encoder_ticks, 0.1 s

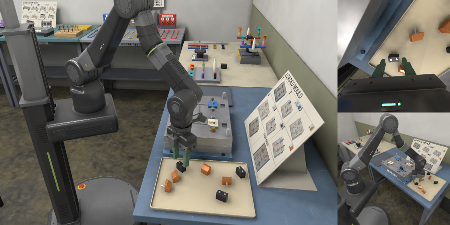R joints 50 53 81 0 46 -71, 354 -458 52, -1 0 -100, 35 -94 0, 47. Torso joints 505. Base. Camera 104 -1207 687, 23 84 -49, 96 -28 -2
2621,2655,2966,2045,2574,1243,47,505,0,0,2048

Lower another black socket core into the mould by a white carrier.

2621,2666,2966,2045,2563,1238,47,504,0,0,2048
